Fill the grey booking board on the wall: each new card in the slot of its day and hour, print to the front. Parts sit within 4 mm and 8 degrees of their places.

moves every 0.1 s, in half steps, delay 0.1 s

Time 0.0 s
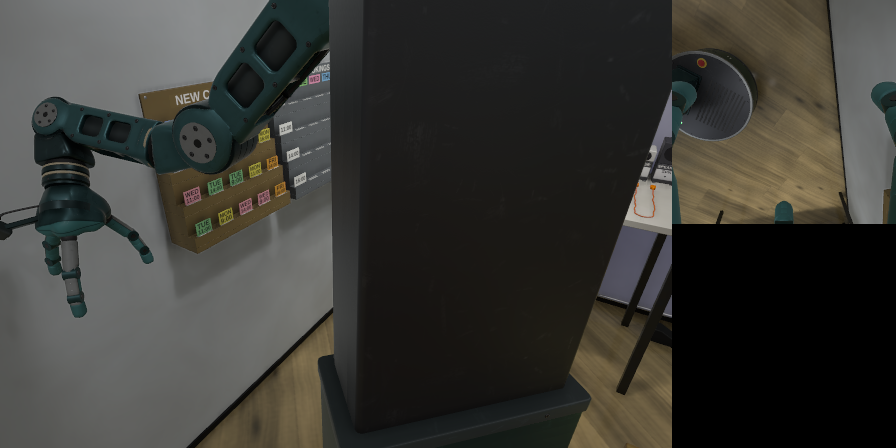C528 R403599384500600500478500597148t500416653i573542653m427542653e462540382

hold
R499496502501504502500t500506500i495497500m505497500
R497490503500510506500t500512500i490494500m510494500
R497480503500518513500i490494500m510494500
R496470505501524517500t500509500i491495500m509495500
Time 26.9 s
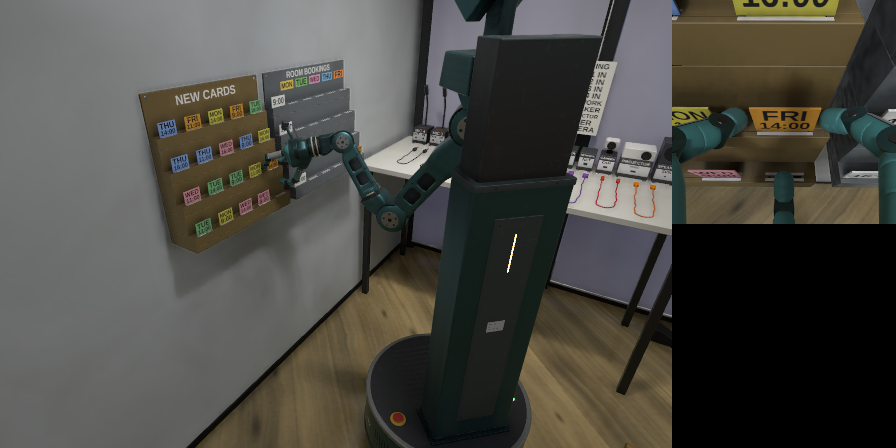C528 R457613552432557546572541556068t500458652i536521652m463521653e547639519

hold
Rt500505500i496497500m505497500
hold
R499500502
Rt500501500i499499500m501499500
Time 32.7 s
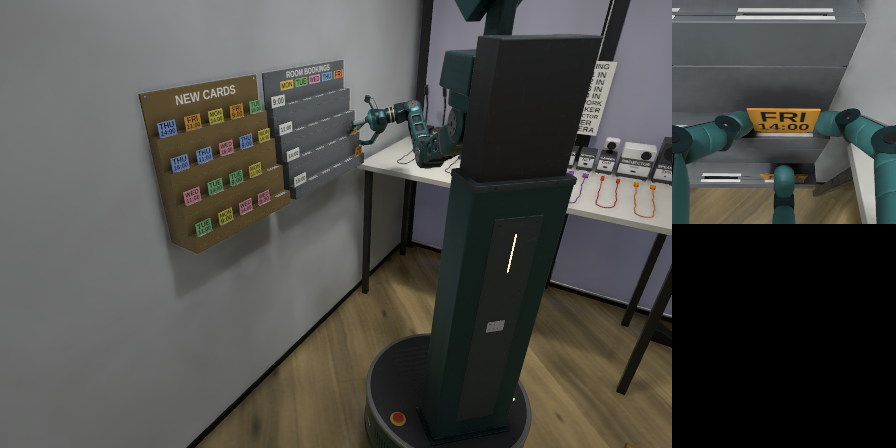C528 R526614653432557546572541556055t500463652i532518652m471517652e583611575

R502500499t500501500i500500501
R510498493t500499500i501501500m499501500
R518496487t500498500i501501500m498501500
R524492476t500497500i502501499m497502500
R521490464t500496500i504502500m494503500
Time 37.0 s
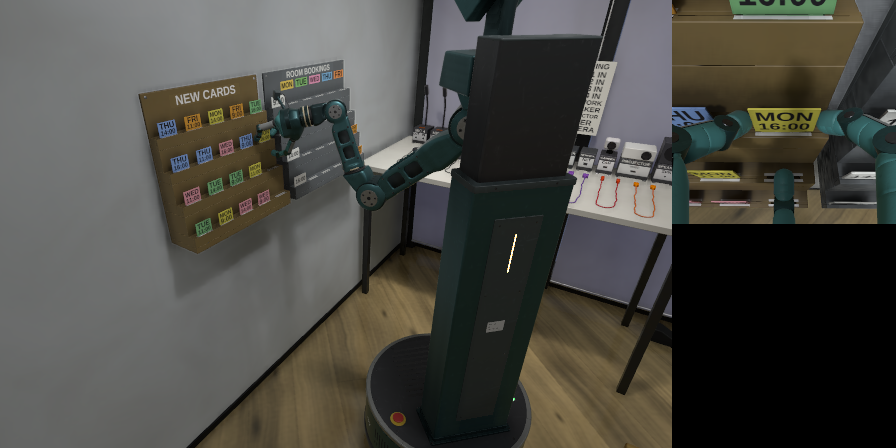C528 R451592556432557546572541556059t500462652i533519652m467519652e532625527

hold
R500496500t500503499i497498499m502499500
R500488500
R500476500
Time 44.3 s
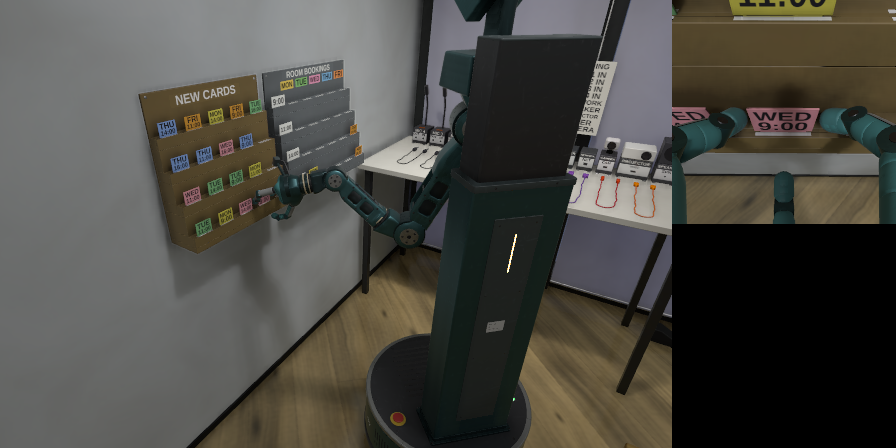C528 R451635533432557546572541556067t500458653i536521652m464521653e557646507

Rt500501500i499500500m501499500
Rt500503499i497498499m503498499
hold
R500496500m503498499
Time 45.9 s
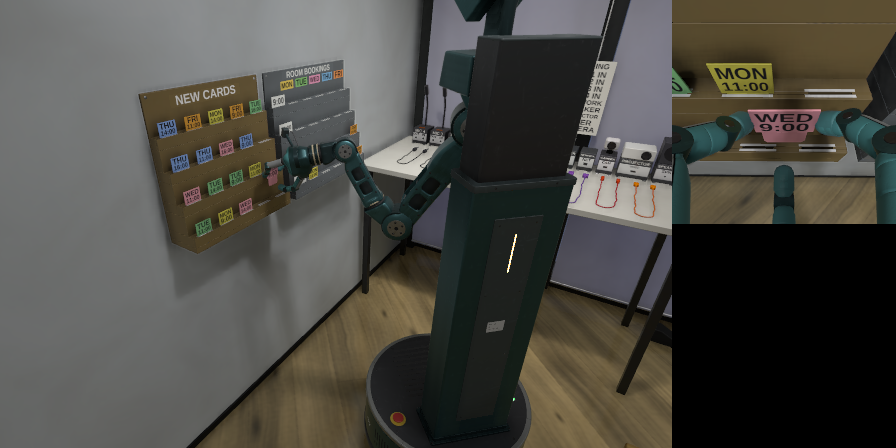C528 R459614540432557546572541556055t500464652i532519652m471517652e549641513

R539444582
R537442582
R537442582
R536442583
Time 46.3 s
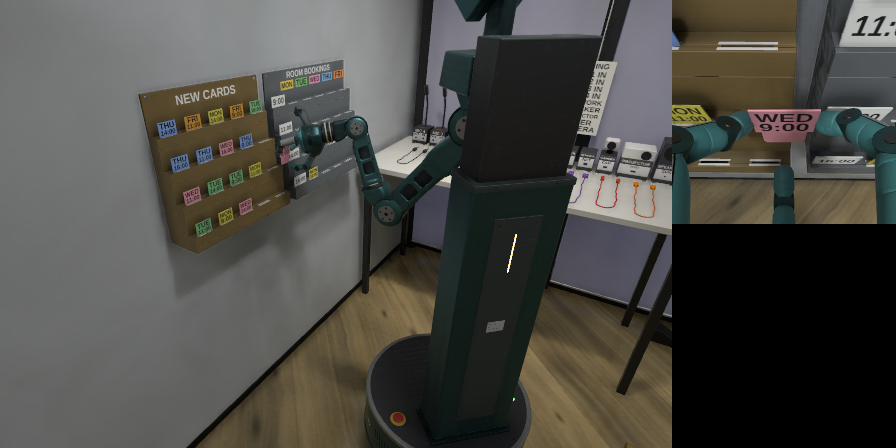C528 R467602556432557546572541556055t500464652i532519652m471517652e545636526

R536444583
R536444583
R537444582
R537442582
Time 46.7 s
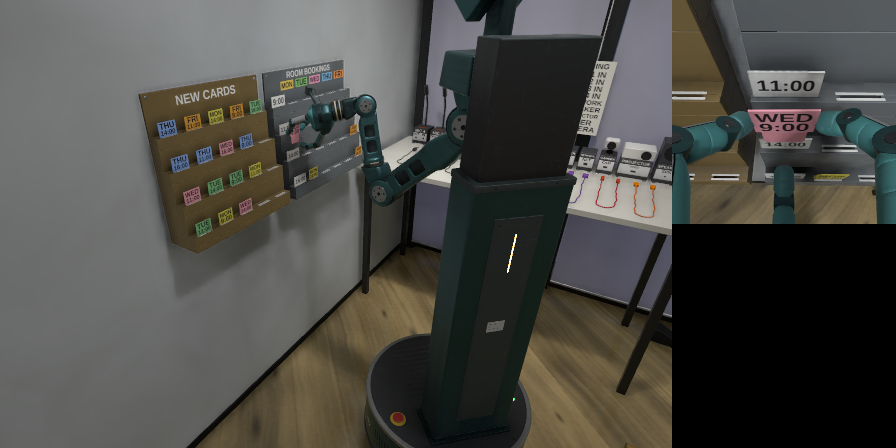C528 R475590574432557546572541556055t500464652i532519652m471517652e544627542

R539442582
R538442584
R536442583
R536442583
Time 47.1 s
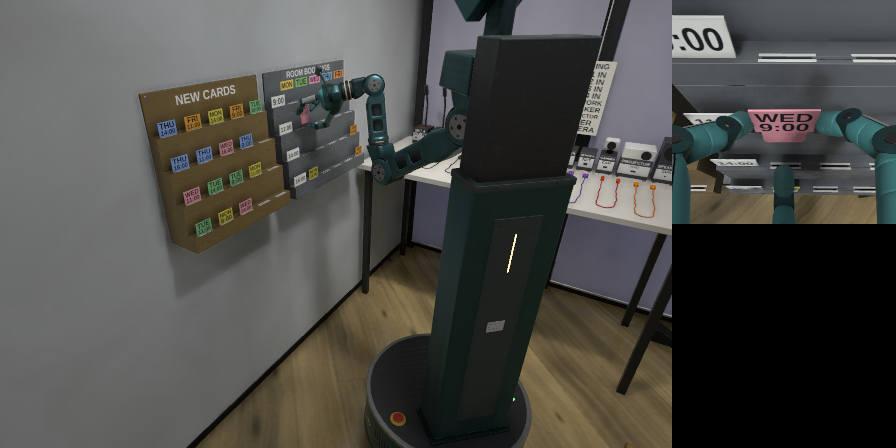C528 R482579591432557546572541556055t500464652i532519652m471517652e547615558

R536442583
R534444583
R533444587
R527452585
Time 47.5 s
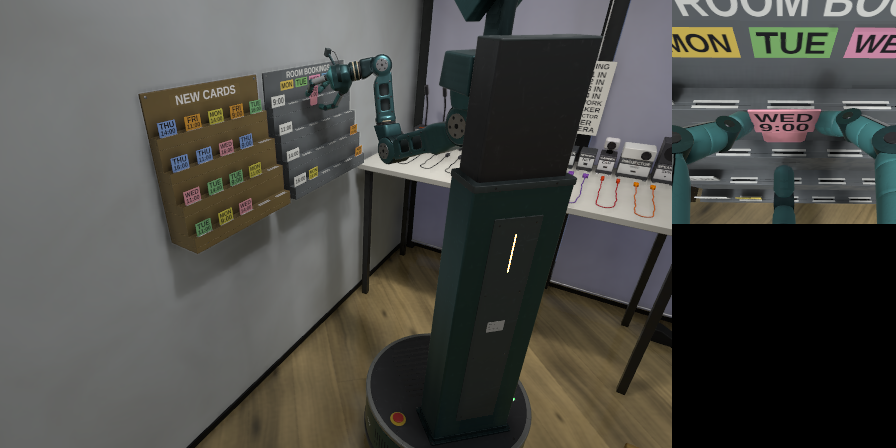C528 R489567608432558545572541556055t500464652i532519652m471517652e553602570

R519462578
R509478563
R503494547
R500504529
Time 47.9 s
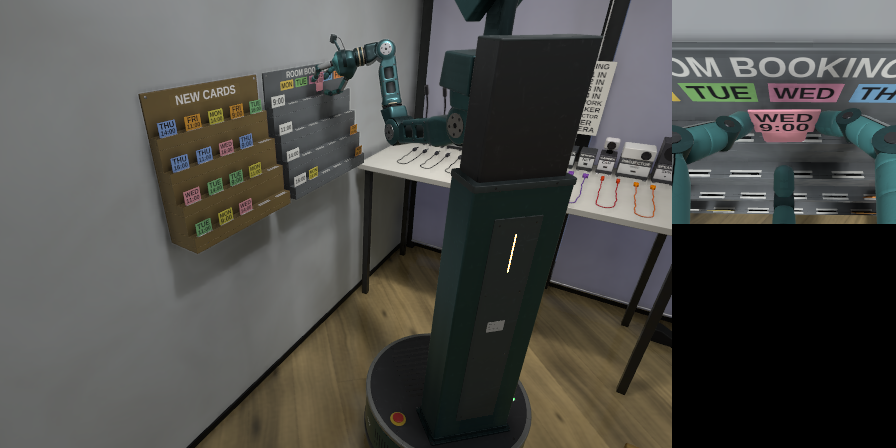C528 R493559624432558545572541556055t500464652i532519652m471517652e558590578

R498506514
R498504506
hold
R500502500
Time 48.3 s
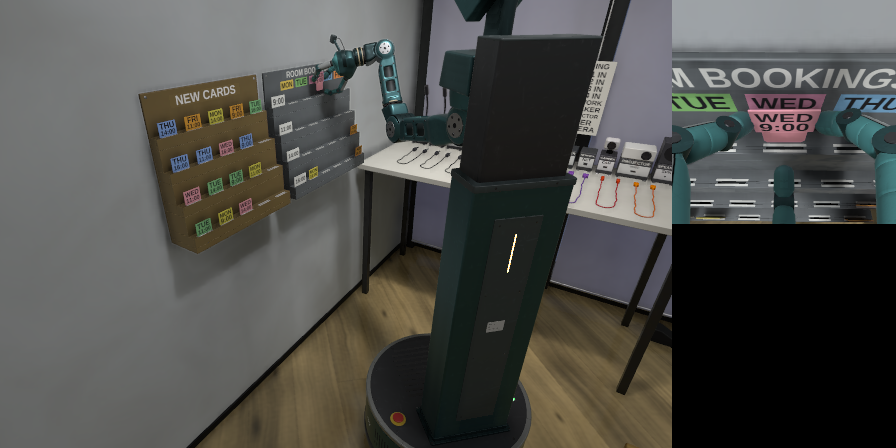C528 R493560628432557546572541556055t500464652i532519652m471517652e559589578

hold
hold
hold
R501512498
R502524499
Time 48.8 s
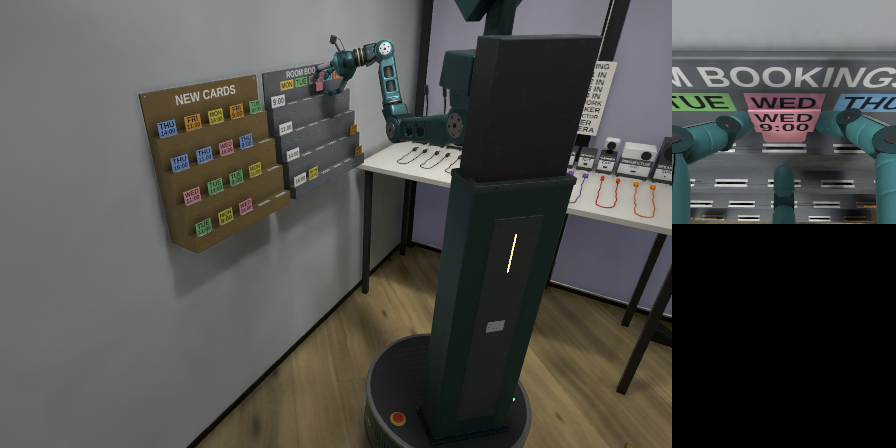C528 R493560628432557546572541556055t500464652i532519652m471517652e559589578

R502528499
R500526500
R500526500
R500528500
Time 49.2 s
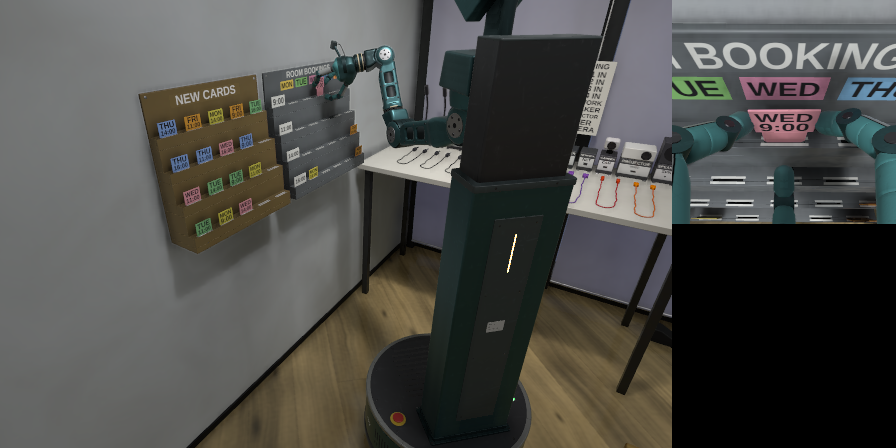C528 R493565628432557546572541556055t500464652i532519652m471517652e559594577

R500526500
R500524500
R500514500
hold
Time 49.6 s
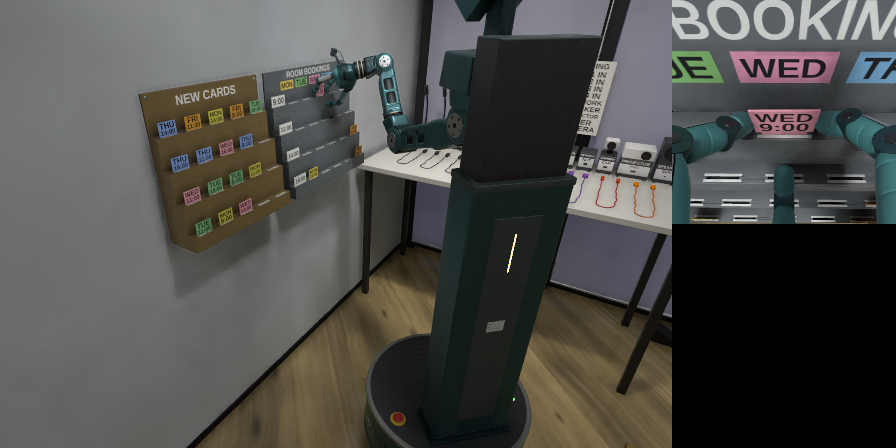C528 R493570628432557546572541556055t500464652i532519652m471517652e560598576

hold
R501500498i498499500
R503498497t500501500i499500500
R509498492t500499500i501500500m499500500
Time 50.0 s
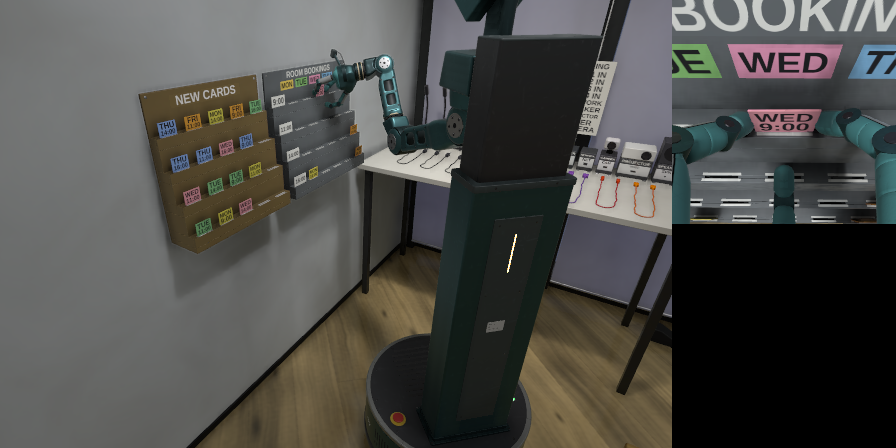C528 R493571628432557546572541556055t500464652i532519652m471517652e560599575

R518496487t500498500i501501500m499501500
R524492476t500497500i502501500m498501500
R523492465t500495500i504503500m494504500
R504496449i503502500
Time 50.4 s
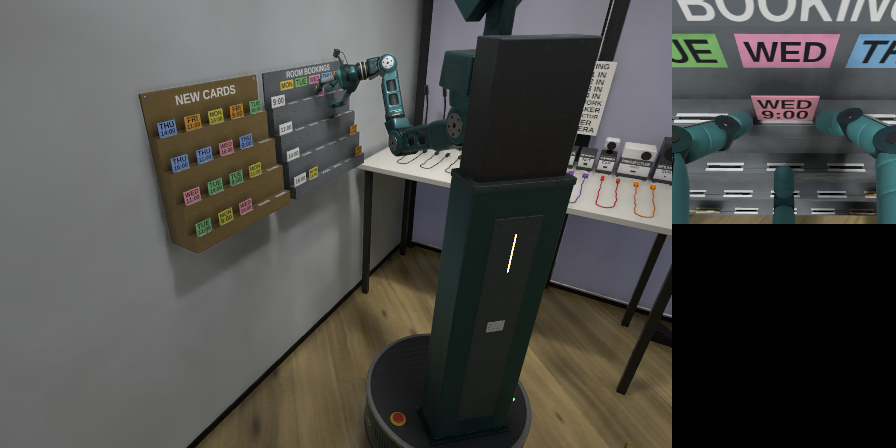C528 R497570625432557546572541556058t500462652i533519652m470517652e561600575

R482500432m495503500
R456500416
R439502407
R432500405
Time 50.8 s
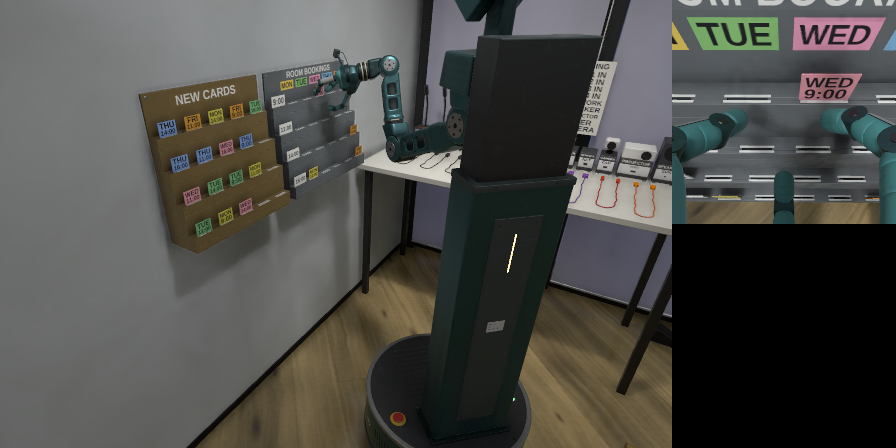C528 R494570612432557546572541556067t500458652i536521652m464521652e557604571

R432500405
R432500405
R434500404
R434500404
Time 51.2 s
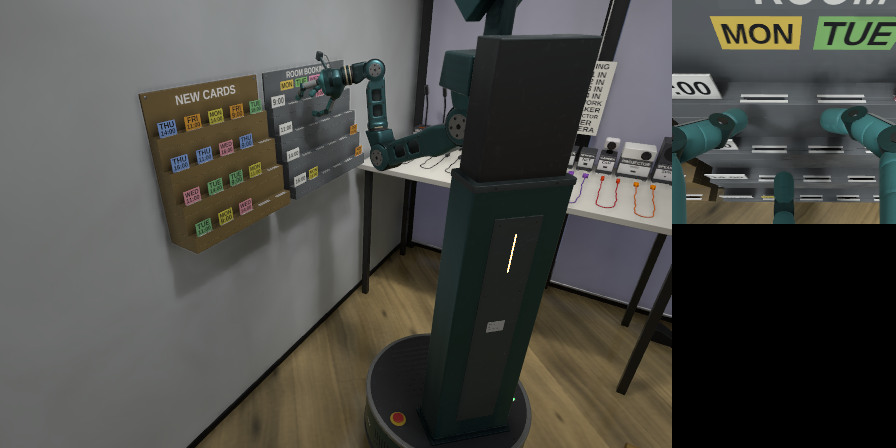C528 R480570592432557546572541556067t500458652i536521652m464521652e544607561

R434500404
R432500405
R433500408
R437498417
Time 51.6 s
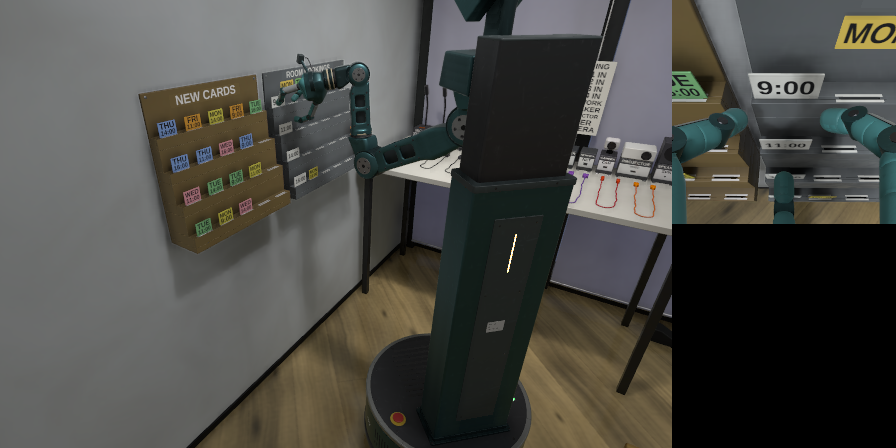C528 R467570573432557546572541556067t500458652i536521652m464521652e530608547

R442496429
R449498454
R455502476
R461506497
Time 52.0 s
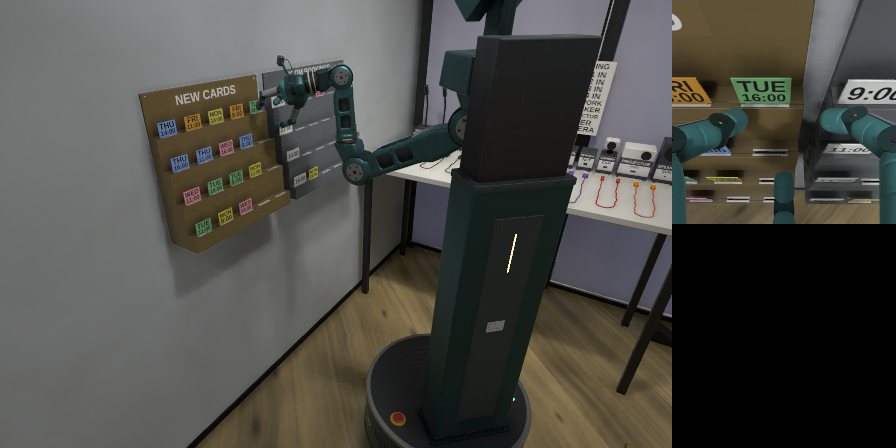C528 R455569558432557546572541556067t500458652i536521652m464521652e522608534

R468506509
R475504514
R484502512
R491502508
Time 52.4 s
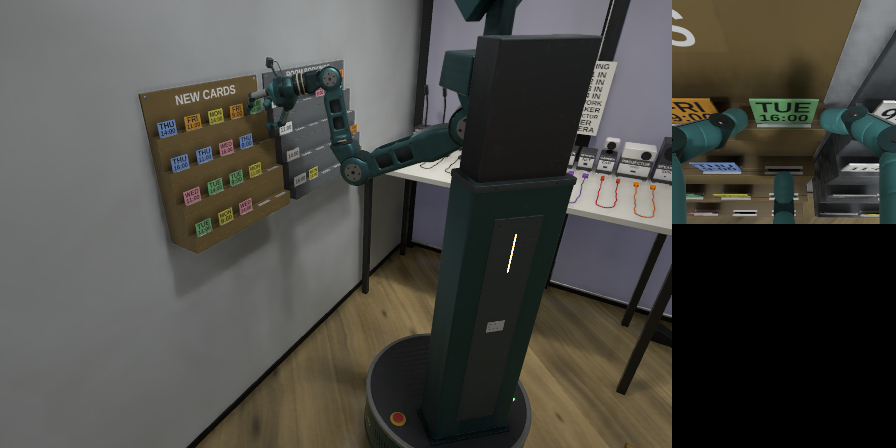C528 R448571558432557546572541556067t500458652i536521652m464521652e520607533

R497500503
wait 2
Rt500505500i496498500m504498500
hold
Rt500505500
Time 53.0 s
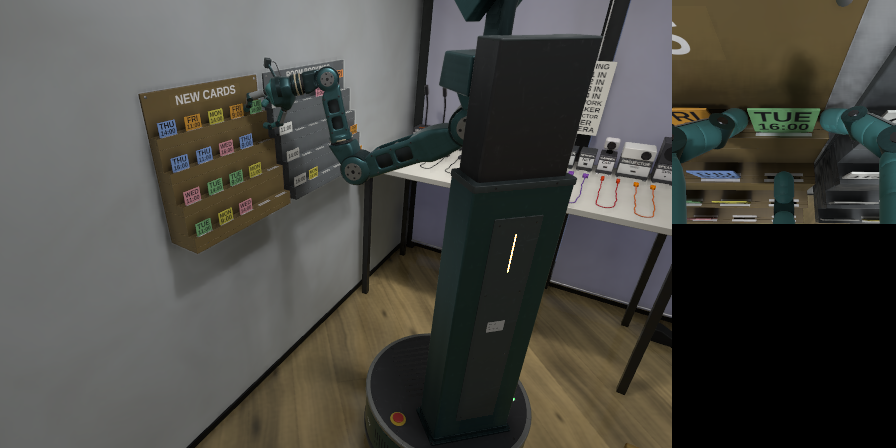C528 R446571559432557546572541556066t500459652i536521652m464521652e521607533

Rt500504500i496498500m503498500
Rt500502500
hold
R500496500t500503500i497498500m502499500
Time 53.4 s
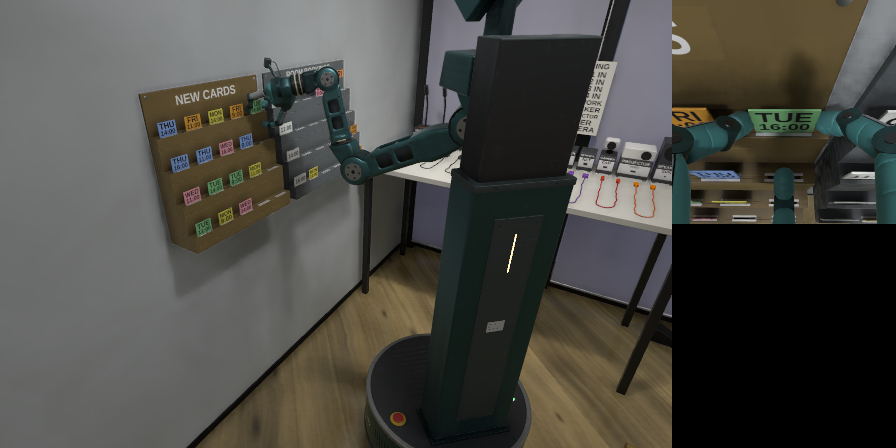C528 R446571559432557546572541556057t500463653i532519652m469518652e521607533

R500490500t500503499
R500478500i497498499
R500464500
R502454499
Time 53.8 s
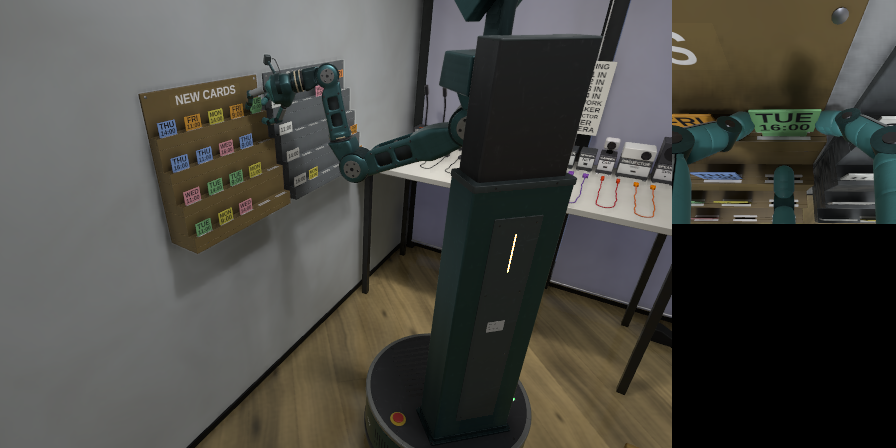C528 R446568559432557546572541556055t500464652i532519653m470517652e520605533

R505448497
R511456497
R523468500
R539498509
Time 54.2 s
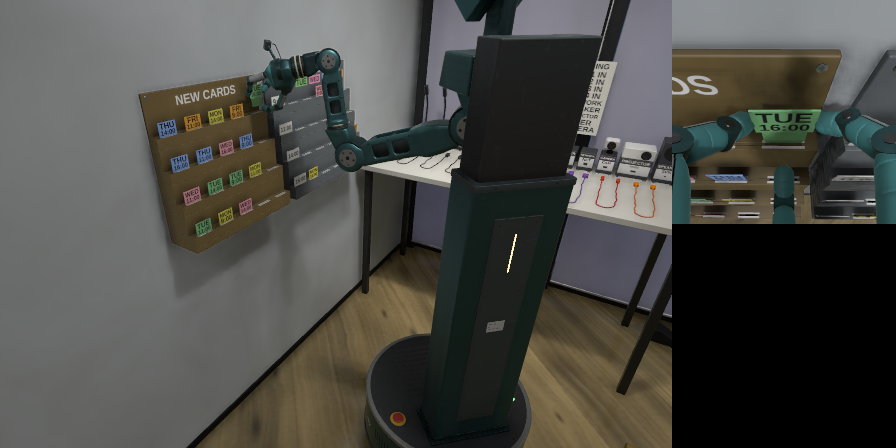C528 R448559559432557546572541556055t500464652i532519652m470517652e517597535

R554530522
R563558533
R567574542
R566580546
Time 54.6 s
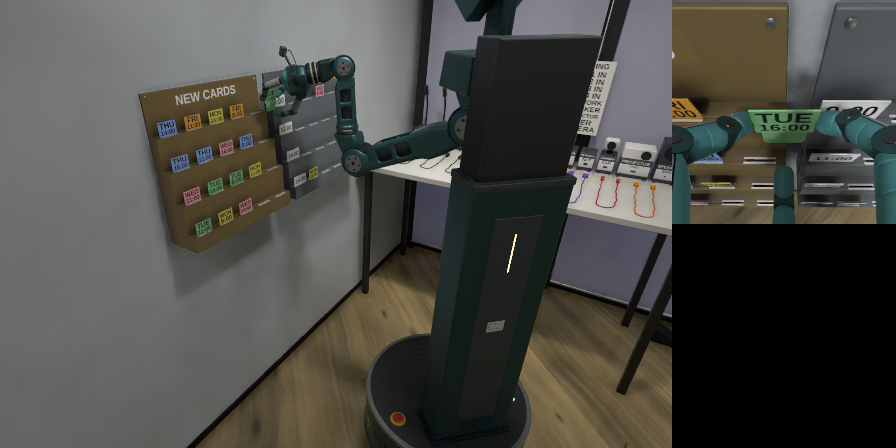C528 R459565564432557546572541556055t500464652i532519652m470517652e522603539

R565582548
R565580548
R565580550
R563582549
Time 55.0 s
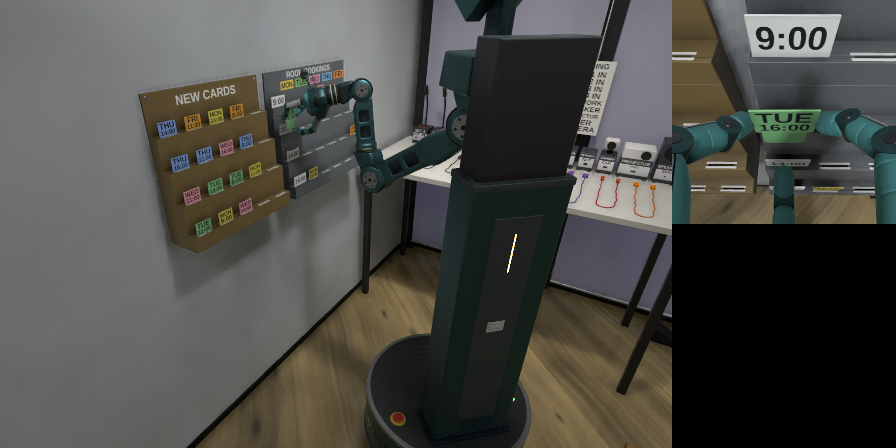C528 R472582574432557546572541556055t500464652i532519652m470517652e537618545

R563582549
R563582549
R562580551
R558580552
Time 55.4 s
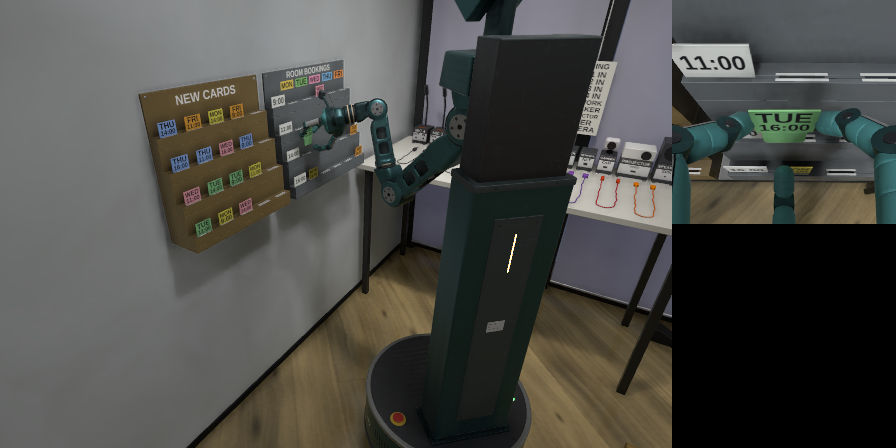C528 R485599584432557546572541556055t500464652i532519652m470517652e554631545

R553576555
R545572555
R535566550
R523554542
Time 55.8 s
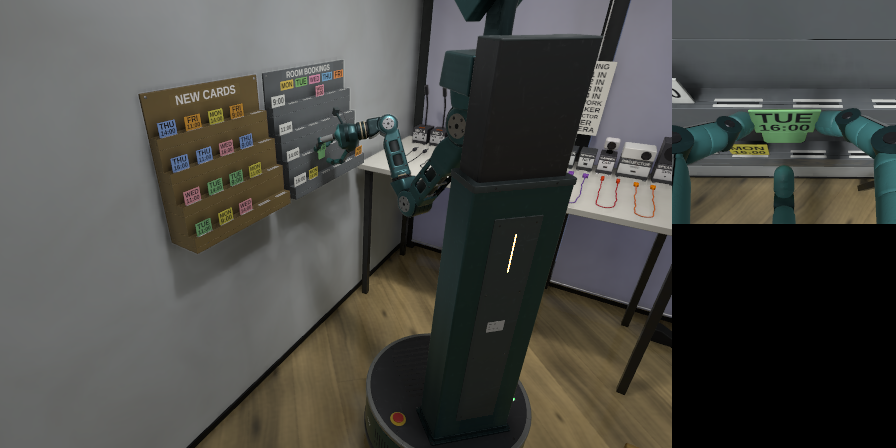C528 R495614595432557546572541556055t500464652i532519652m470517652e567639542

R512542531
R505530520
R502518509
R501508504
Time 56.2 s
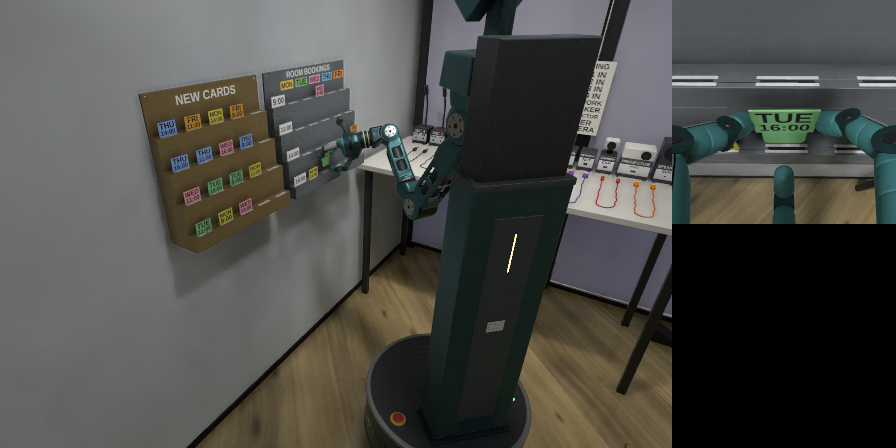C528 R498623601432557546572541556055t500464652i532519652m470517652e571641541

R501504502
hold
hold
hold
R499512498
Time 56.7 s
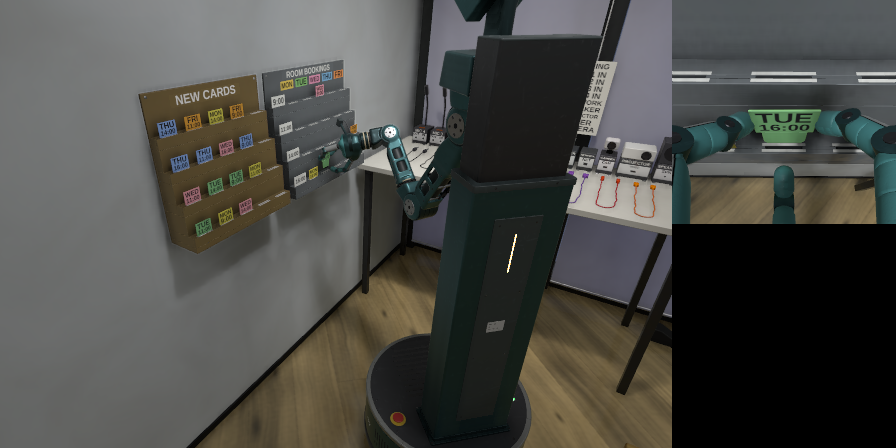C528 R498624602432557546572541556055t500464652i532519652m470517652e571641540

R499524498
R498530499
R500526500
R500526500
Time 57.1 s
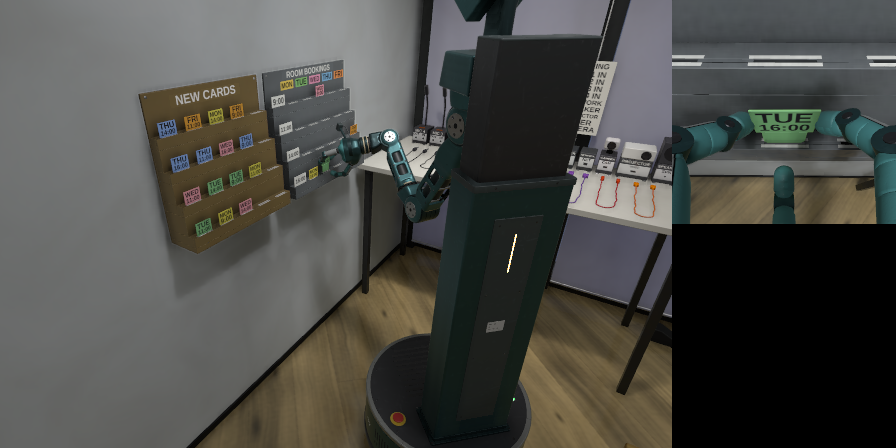C528 R498628602432557546572541556055t500464652i532519652m470517652e572643538

R500528500
R500526500
R500522500
R500514500
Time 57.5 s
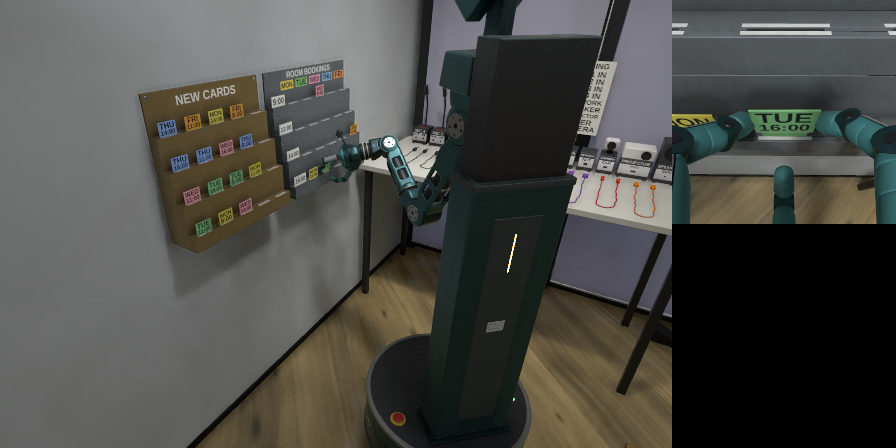C528 R498633601432557546572541556055t500464652i532519652m470517652e573644536

hold
hold
R501500498t500502500
R503500497t500501500i499500500
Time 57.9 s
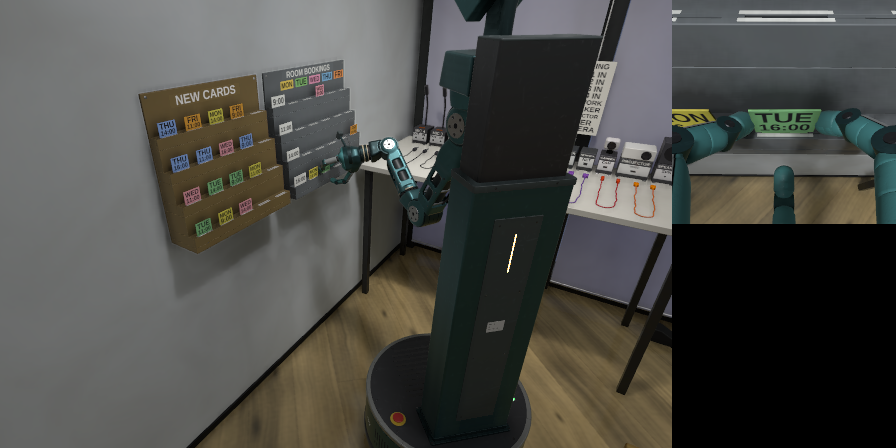C528 R498635601432557546572541556055t500464652i532519652m470517652e574644535

R510498493t500499500i501500500
R518494487t500499500i501501500m499501500
R523490478t500498500i502501500m498501500
R522488467t500495500i504502500m494504500
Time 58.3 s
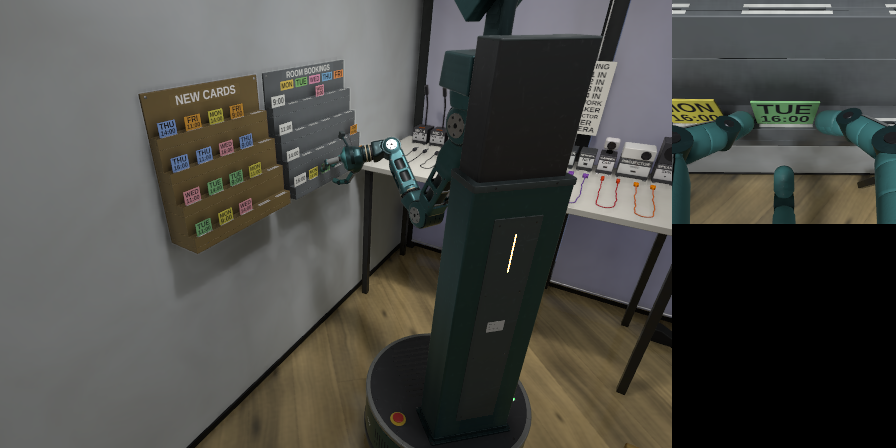C528 R500634599432557546572541556057t500463652i533519652m470517652e575645534

R502486451t500495500
R479484438
R457480427m497501500
R445476426
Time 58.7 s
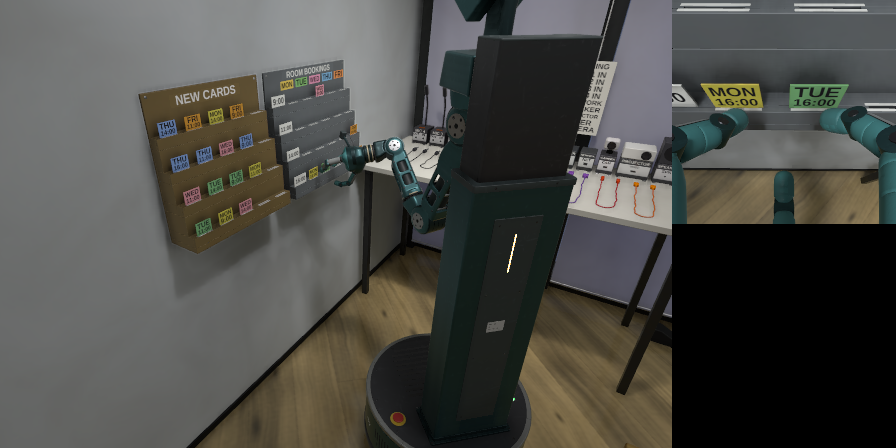C528 R499631589432557546572541556067t500458652i536521652m464521652e576647528

R437474423
R437474423
R437472423
R439474424
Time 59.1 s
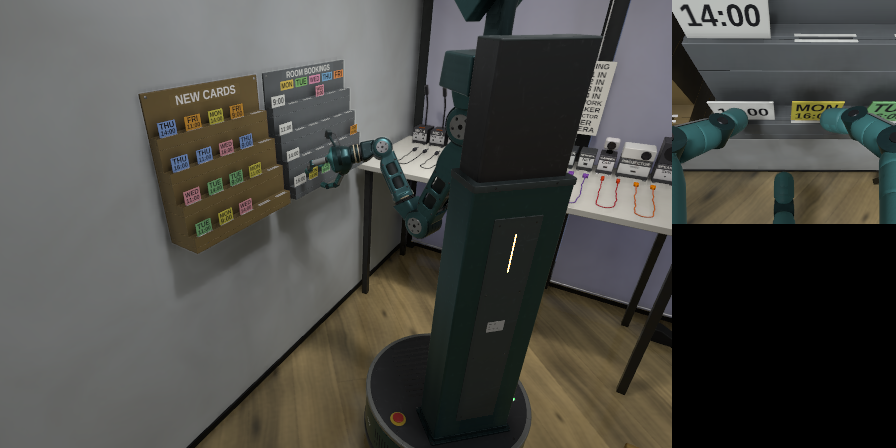C528 R487626573432557546572541556068t500458652i536521652m463521652e571648523

R437474423
R439474424
R437472423
R438474426
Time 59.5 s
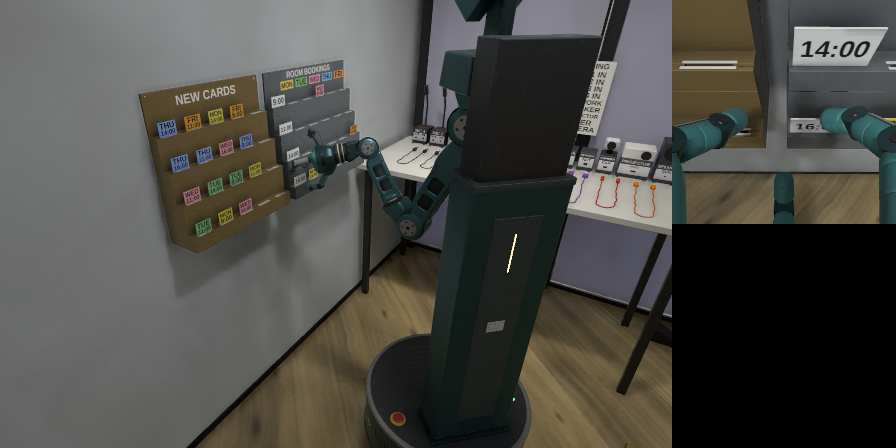C528 R474620557432557546572541556068t500458652i536521652m463521652e562646519

R437474423
R439474424
R439474430
R441474439
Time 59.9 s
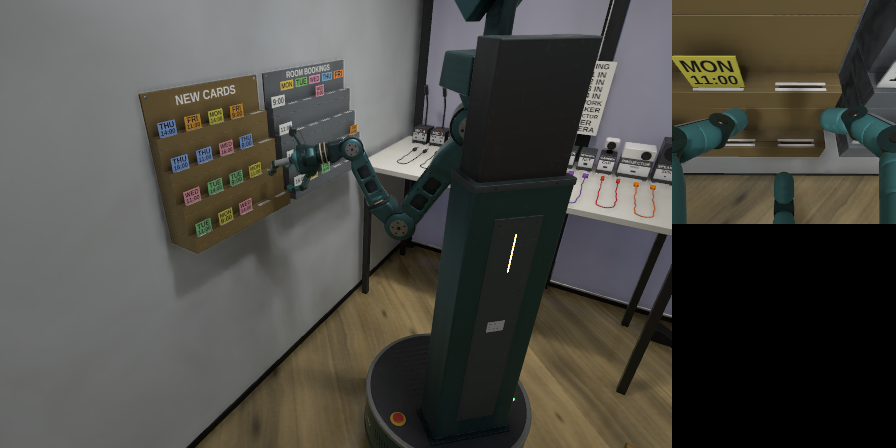C528 R461615541432557546572541556068t500458652i536521652m463521652e552643514

R443484459
R450494477
R461502499
R468506509
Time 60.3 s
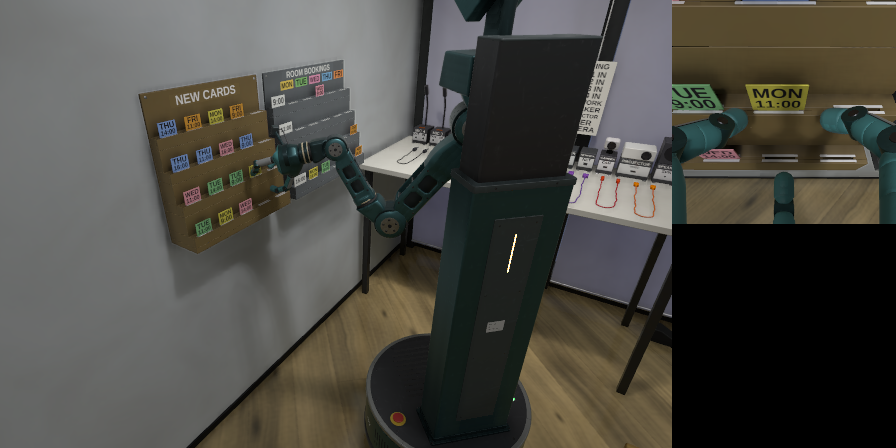C528 R450612534432557546572541556068t500458652i536521652m463521652e543638510

R477506514
R484504512
R491500508
hold
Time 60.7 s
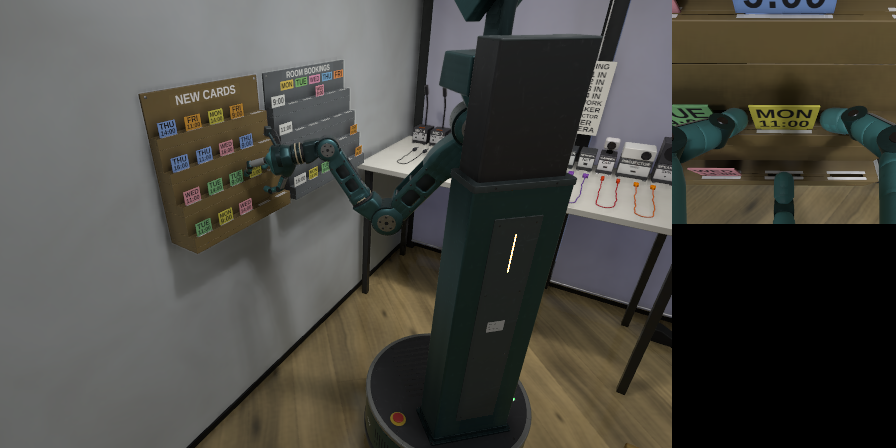C528 R446613536432557546572541556068t500458652i536521652m463521652e541637511

hold
R500500500
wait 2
Rt500505500i496498500m504498500
hold
Rt500505500i496498500
Rt500504500i496498500m504498500
